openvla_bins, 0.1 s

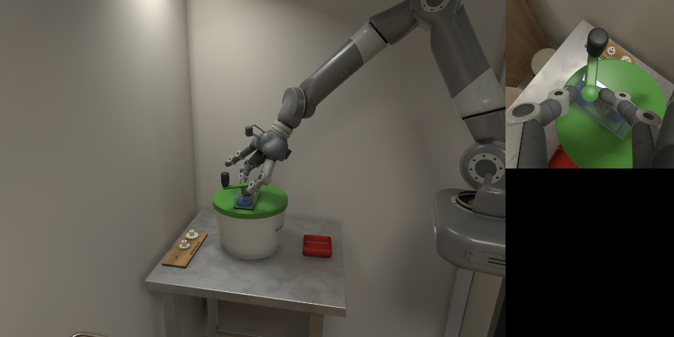R -16 47 1033, -53 84 13, -36 -36 86, 30, tips 0 -29 176, 30 122 160, 0 24 178, -30 124 158. Camera 612, 0 -95 -32

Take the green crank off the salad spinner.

128 128 128 128 128 128 35 128 129 127 128 128 128 128 127 128 128 128 128
